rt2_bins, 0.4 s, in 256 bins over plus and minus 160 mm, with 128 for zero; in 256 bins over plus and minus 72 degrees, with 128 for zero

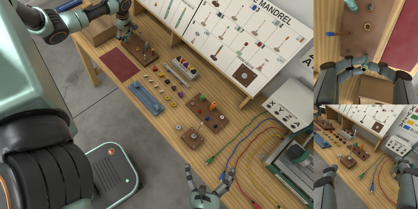R 408 -351 194, 75 55 -36, 66 -65 38, 126, tips 0 -75 146, 12 74 147, -12 74 147. L 506 425 68, 5 6 -100, -93 -35 -7, 5, tips 0 12 129, 12 -10 130, -12 -10 130. Base. Camera 170 -336 927, 27 35 -90, 84 -54 4

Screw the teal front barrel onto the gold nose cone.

0 128 128 128 128 128 128 0 128 128 128 128 128 128 128 128 128 128 129 129 127 130 62 255 128 128 128 128 129 129 128 128 128 128 128 128
